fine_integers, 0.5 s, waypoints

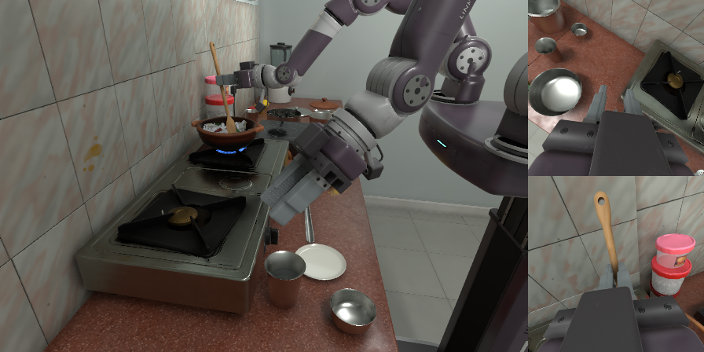R 714 -240 340, 96 -25 -15, -25 -97 -1, 10. L 456 367 281, 64 29 -71, 42 -91 1, 34. Base. Camera 415 739 511, 14 -88 -44, -99 -17 2
71401,-24024,34032,22488,-3030,19412,1049,45633,36681,28130,-27009,-6006,-11191,3355,0,0,0

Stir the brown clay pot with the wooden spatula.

69799,-17618,33902,23562,-821,20230,0,45674,36741,28099,-27012,-6012,-11187,3355,1,-7,-1
